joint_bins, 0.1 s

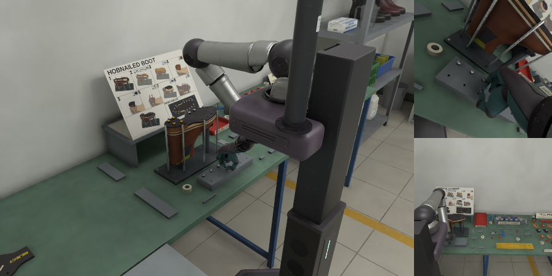R joints -3 97 -14 121 -8 -78 14, 319 -48 44, 4 0 -100, 100 1 4, 2, tips 18 33 107, 19 56 108, 6 44 70, -10 40 62, -21 39 55. Torso joints 941. Base. Camera -424 847 846, 60 -63 -49, -73 -69 0

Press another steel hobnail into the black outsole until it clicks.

127 114 124 139 123 130 130 1 128 128 128 128 128 128 128 128 128 128 128 128 128 128 128 128 128 128 128
